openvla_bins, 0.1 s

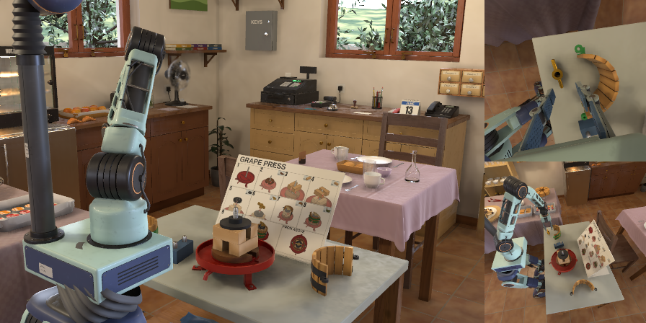R -389 184 1663, -1 97 24, 49 -20 85, 52. Base. Camera 674, 1 -97 -23

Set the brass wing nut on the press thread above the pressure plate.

121 134 131 127 126 128 96 128 128 128
